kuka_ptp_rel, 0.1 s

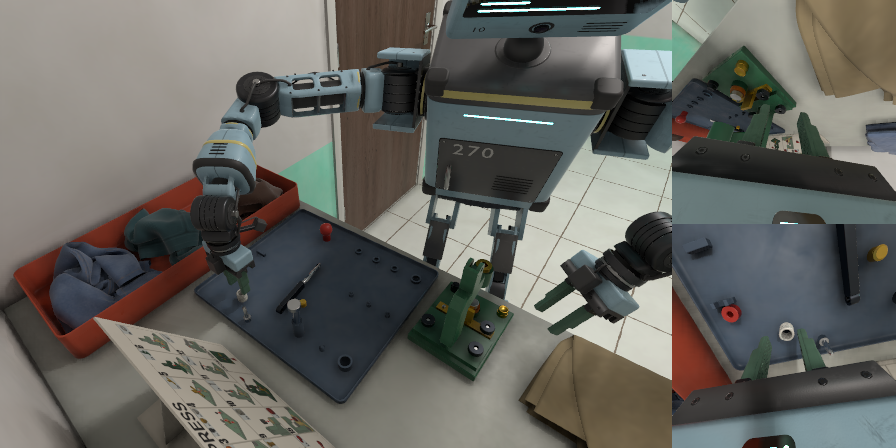R joints 126 65 -123 81 -81 68 -148, 511 -506 55, -1 0 -100, 33 94 0, 37. L joints 106 57 -91 125 77 -51 4, 454 131 124, 23 -52 -82, 91 41 0, 40. Torso joints 412. Base. Camera 961 -68 701, -71 -29 -64, -34 94 -5

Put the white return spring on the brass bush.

R: PTP_REL {A1 -0.87, A2 -0.53, A3 0.09, A4 -0.83, A5 0.21, A6 -0.66, A7 -0.32}
